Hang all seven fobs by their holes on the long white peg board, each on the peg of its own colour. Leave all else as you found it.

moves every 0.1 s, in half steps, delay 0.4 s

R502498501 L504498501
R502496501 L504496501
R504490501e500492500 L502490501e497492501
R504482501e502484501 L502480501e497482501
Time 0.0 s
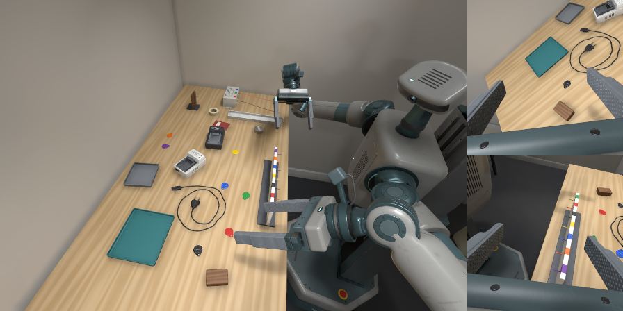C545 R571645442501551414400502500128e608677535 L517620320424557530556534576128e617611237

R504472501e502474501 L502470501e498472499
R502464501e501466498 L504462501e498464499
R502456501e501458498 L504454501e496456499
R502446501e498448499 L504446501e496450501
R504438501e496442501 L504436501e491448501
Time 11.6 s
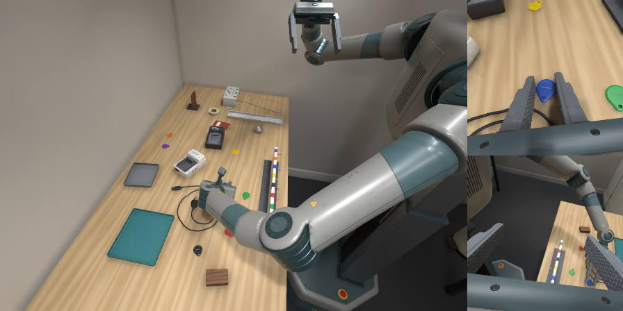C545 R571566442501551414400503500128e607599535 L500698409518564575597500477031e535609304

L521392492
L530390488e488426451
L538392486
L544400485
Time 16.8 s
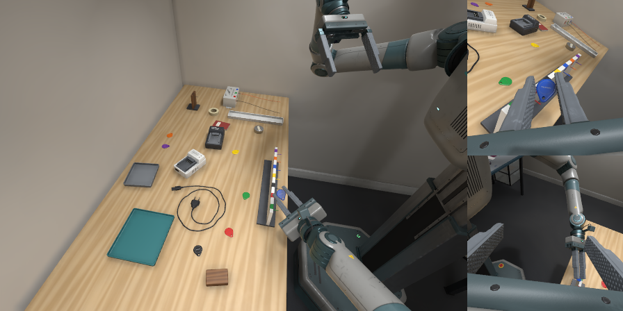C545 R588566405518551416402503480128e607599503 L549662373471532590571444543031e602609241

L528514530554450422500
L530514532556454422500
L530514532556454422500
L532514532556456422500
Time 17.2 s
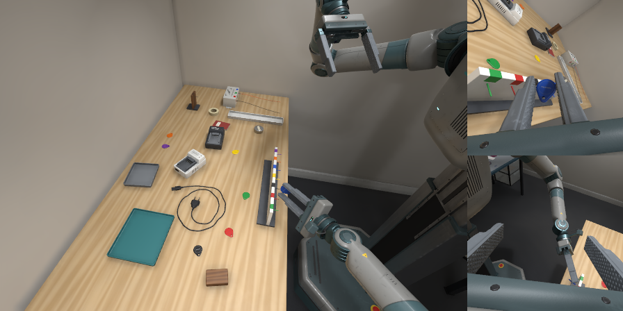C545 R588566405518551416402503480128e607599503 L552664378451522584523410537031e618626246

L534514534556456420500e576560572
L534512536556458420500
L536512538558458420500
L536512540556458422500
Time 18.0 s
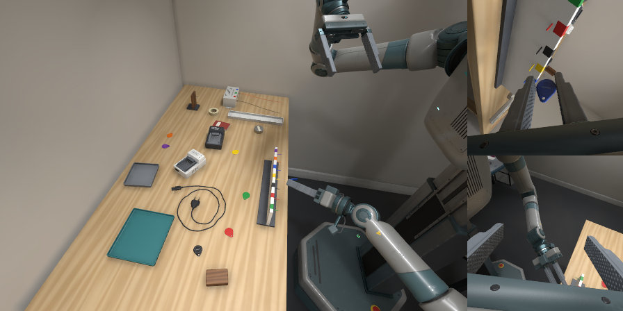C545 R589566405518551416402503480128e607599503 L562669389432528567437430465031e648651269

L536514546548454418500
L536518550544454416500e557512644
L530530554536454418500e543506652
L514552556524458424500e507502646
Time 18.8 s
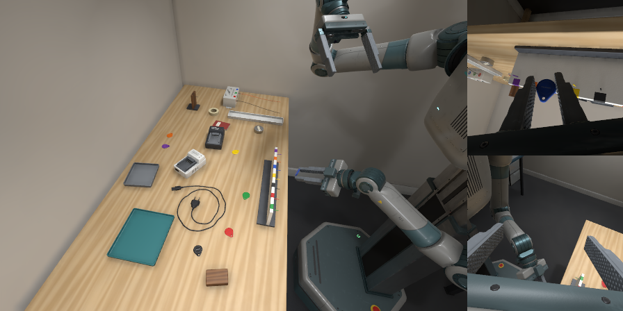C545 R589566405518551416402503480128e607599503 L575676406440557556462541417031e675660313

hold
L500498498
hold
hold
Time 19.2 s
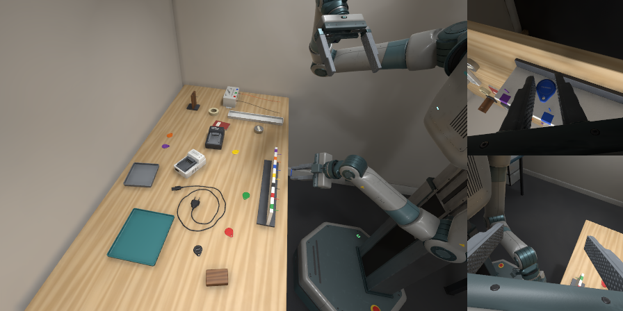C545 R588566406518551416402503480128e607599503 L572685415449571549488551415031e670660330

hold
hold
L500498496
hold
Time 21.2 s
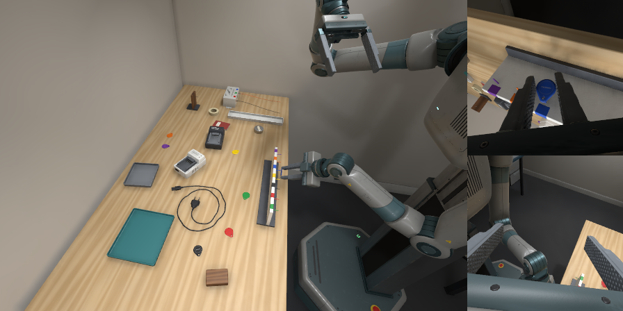C545 R589566405518551416402503480128e607599503 L562685415449572548489549414031e662661333

L488500500
L488498500
L492500500
L494500500
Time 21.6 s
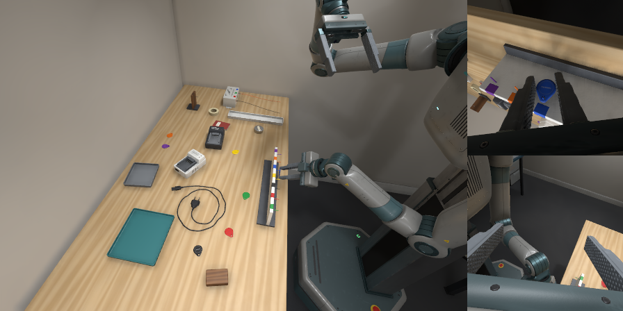C545 R588566405518551416402503480128e607599503 L560686415449572548489549414031e660661333

hold
hold
hold
L502496498500500500511
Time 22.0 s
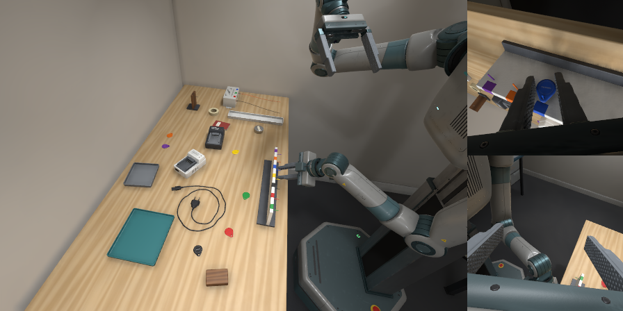C545 R588566405518551416402503480128e607599503 L558686416449572548489549414031e658661334

hold
hold
hold
hold
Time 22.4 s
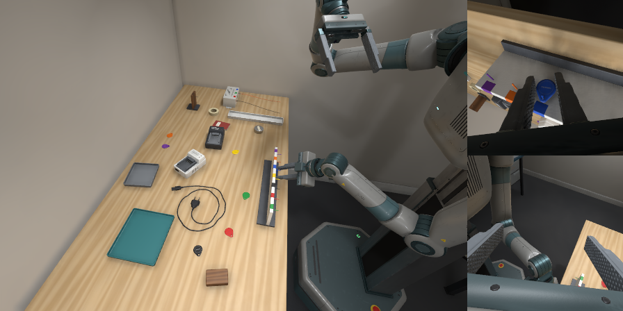C545 R589566405518551416402503480128e607599503 L558686416449572548489549414031e657661334

hold
hold
R488518508500500500460 L522488488
R472540520500502500460 L546476476502500500500
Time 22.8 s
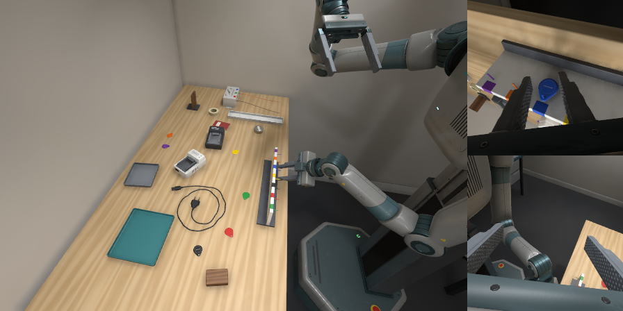C545 R588566405518551416402503480128e607599503 L558686416449572548489549414042e657661334

R452568536500510500460 L574456458504496498500
R440586548500518500500 L584438444508490496500
R430602556502528502500 L562428420514476492500
R424608560504538502500 L524428400522464486500
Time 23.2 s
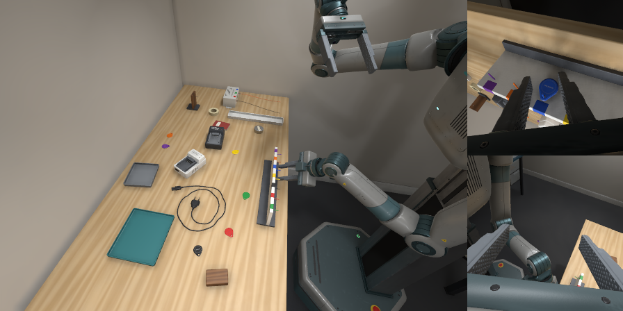C545 R587568406518551416402503481095e607599503 L559685415449572548489549414042e658661334

R420612560504548502500 L480442382532450480500e536494502
R418614560504554500500 L450456374540440476500e512498504
R418614560504556500500 L431466368544436474500e488504486
R420614560504558502500 L427468368546434474500e478504492
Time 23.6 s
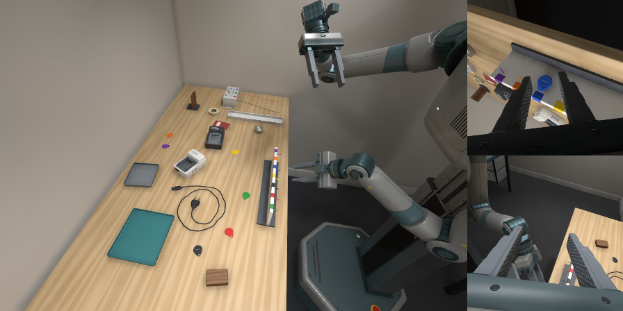C545 R578581414511550414401503489070e617608507 L571676406448571548495553416042e672660330

R422614560504558502500 L425470366548434476500e474504506
R424614560504558502500 L425472366550434478500e470502524
R424614562504558500500 L425474366550436478500e458506500
R422614560502558500500 L424474364550436480500e446508488
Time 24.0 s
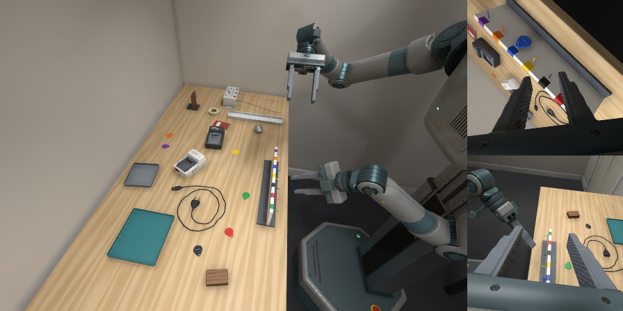C545 R561604426481552417403503524070e634617511 L563667382441568545533570437042e676660329

R422616560502558500500 L421474362550438480500e438506494
R424616556504558502500e540566442 L423474362552438482500e432504510
R426618558504560500500e532570428 L425476362552442484500e424502514
R428618558504558500500e522572416 L427478364548446486500e416500504
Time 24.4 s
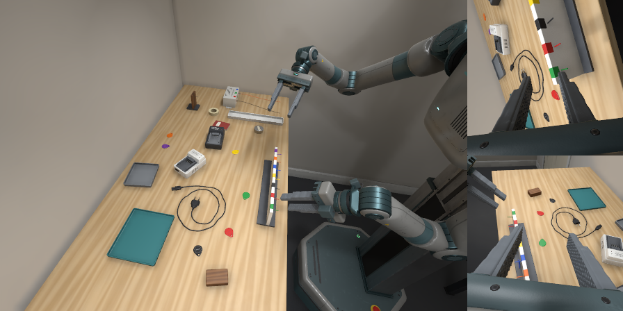C545 R549622436457553427414502551070e649625510 L552662362435564541559577474042e670660329

R428620556502556500500e510566410 L429478366538458488500
R430620554502550500500e500560410 L436480374526468492500
R434618550502540500500 L448484396516480496500
R440612546502530500500 L462488424
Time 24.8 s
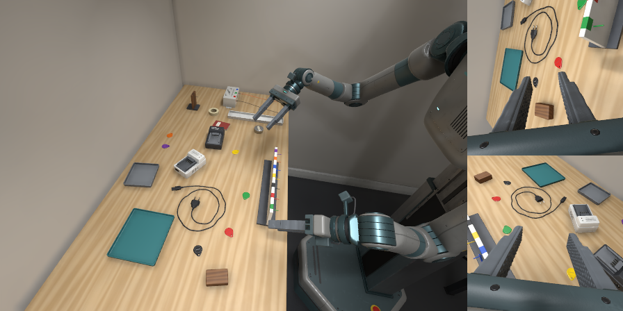C545 R534646448433554449440501580070e656636502 L537658335427559535568568528042e659661328

R452594538502520502500 L480492458
R464570530
R478540518
hold
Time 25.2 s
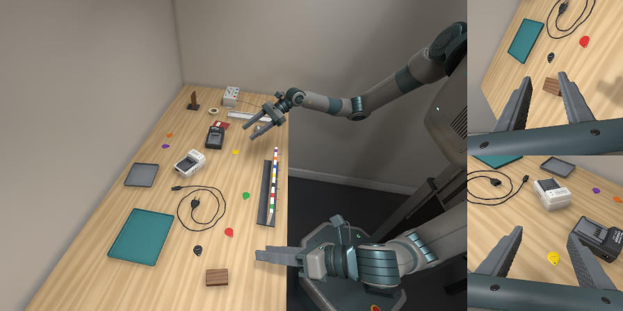C545 R522668458422555470464501593070e657646488 L526655314424557531564558550042e644661323

R498502498500502500500
hold
hold
R490514496500500500472
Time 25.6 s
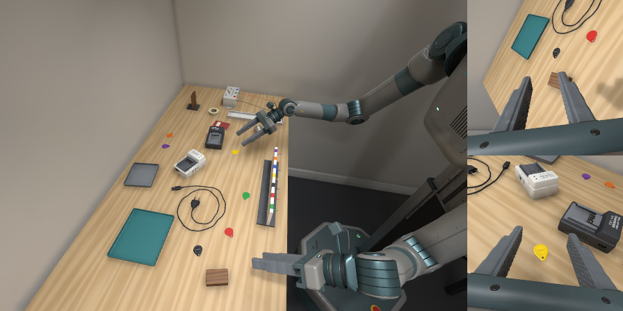C545 R516680463420555475470500595070e654648482 L524654311424557531564558551042e641661320

R480534492
R474554488
R474562488
R482560492
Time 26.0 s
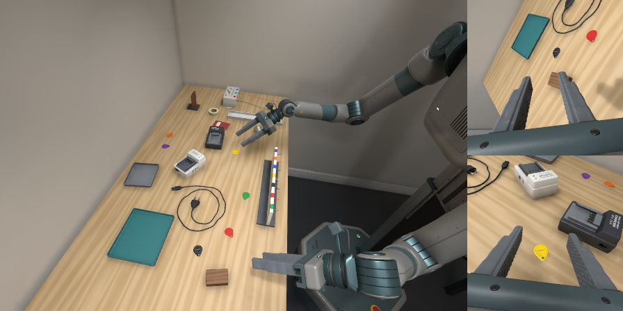C545 R515681462420555475471500596070e654649482 L524654311424557530564558551042e641661320

R490552494 L502498498
R498538498
R500526500
R502514500
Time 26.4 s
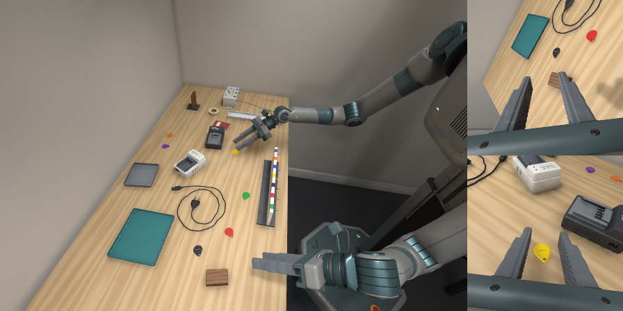C545 R511690461420555475470500595042e650649479 L524654311424557530564558551042e641661320

hold
R502500498
R502498498500500500485
hold
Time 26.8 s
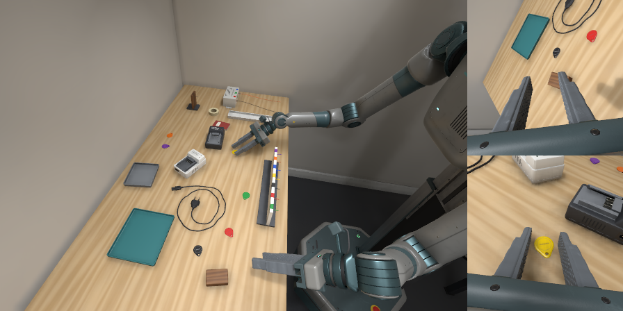C545 R510697460420555475470500596042e648649477 L524654311424557530564558551042e641661320

hold
hold
hold
hold
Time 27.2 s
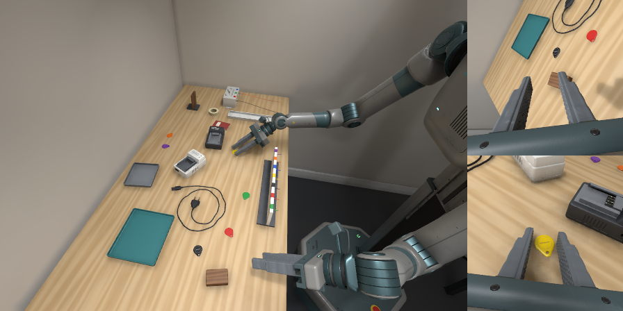C545 R510698460420555475470500596031e648649477 L524654311424557530564558551042e641661320

hold
hold
R502496498
R502494498
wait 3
R504474498500498506500
R506444496500498512500
R510408494500498522500
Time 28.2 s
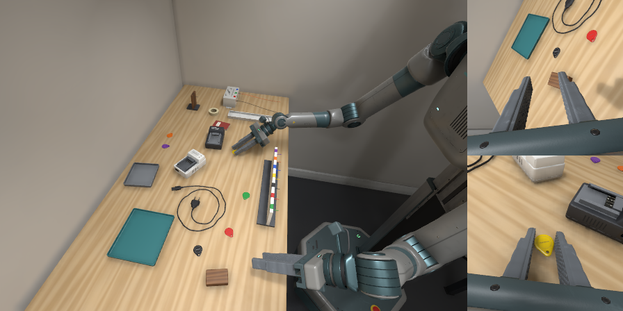C545 R510698460420555475470500596031e648649477 L524654311424557530564558551042e641661320

R516382490496500532500
R526366480484506542500
R534360472470514550500
R546366462454520554500
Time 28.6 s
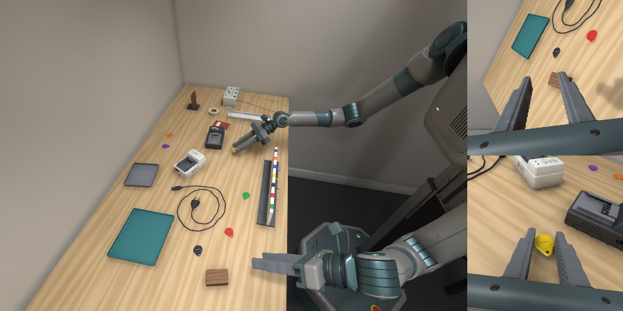C545 R510692460418552475470499595031e649649478 L524654311424557530564558551042e641661320

R556380456444522554500
R560404456436522548500
R558426460430520538500
R554448464418516528500
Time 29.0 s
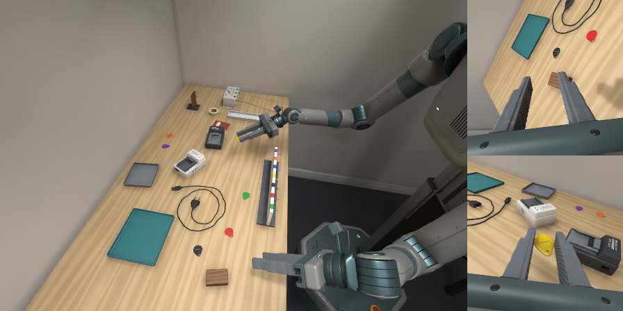C545 R514669457407528475474502597031e660652477 L524654311424557530564558551042e641661320

R550464466406512520500e528496508
R548474466398510514500e526506480
R548480464396508510500
R550484460396508506500
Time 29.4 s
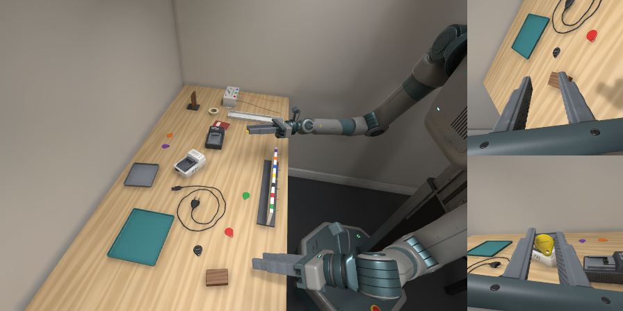C545 R523654450402497482482529594031e674656471 L524654311424557530564558551042e641661320

R550488458396508504500
R550494456396508502500
R550498456396508500500
R550500454396508498500
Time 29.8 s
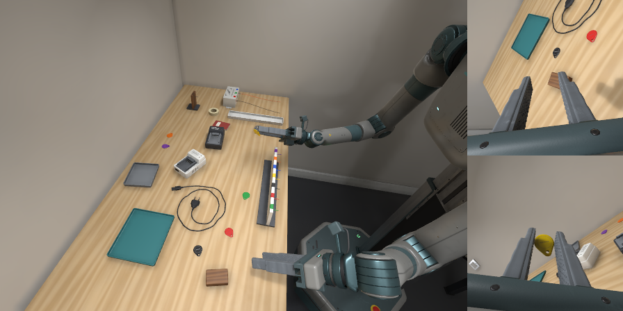C545 R533649443402480498483581557031e680657468 L524654311424557530564558551042e641661320

R550500454396508496500
R550502450398508494500
R552504448398506492500
R552506444398504488500
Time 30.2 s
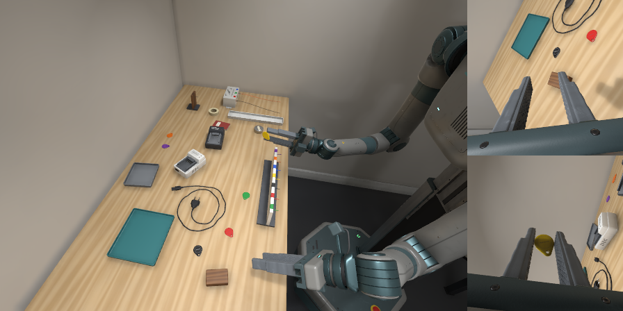C545 R541648435402485515484599497031e688660449 L524654311424557530564558551042e641661320

R554506442398504486500
R556510438398502482500e528488464
R558514434398500478500
R558520432400498470500
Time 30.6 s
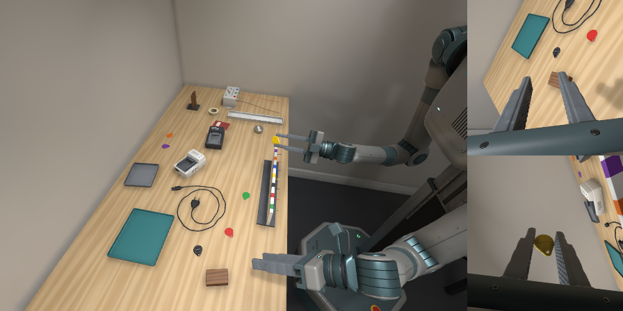C545 R550649427403502524487578439031e697660428 L524654310424557530564558551042e641661320

R560528430402498464500
R556546430408496454500
R550566434418494444500
R534594446434492434500
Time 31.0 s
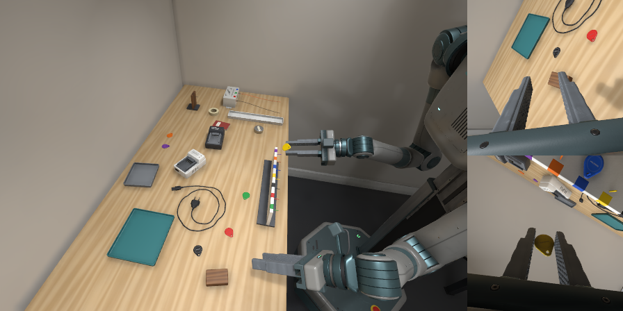C545 R560651416405527516492528405031e703658420 L524654310424557530564558551042e641661320

R516614458450492430500
R496622472470496436500
R480616482486498446500
R468588492498500464500
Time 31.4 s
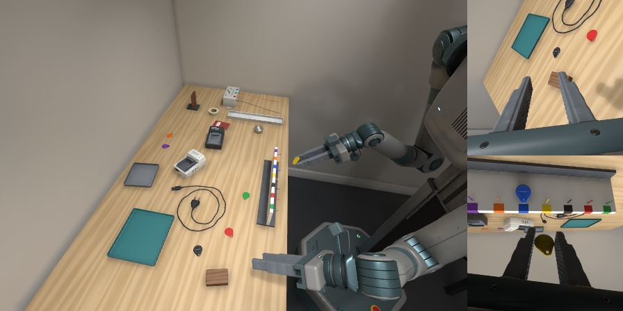C545 R570660404417556492493476403031e703657417 L524654310424557530564558551042e641661320

R464556500504500480500
R474526504
R488510504
hold
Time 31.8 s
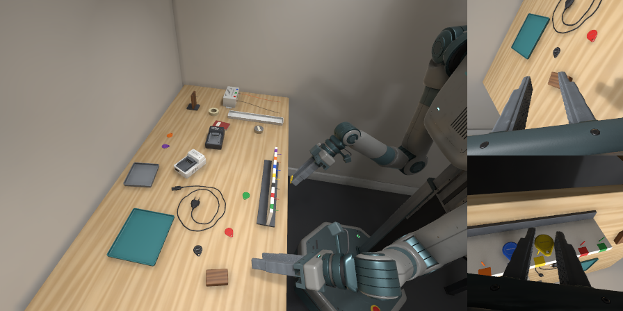C545 R568681398443579478484463408031e687660416 L524654311424557530564558551042e641661320

hold
R502498502500500500500
hold
hold
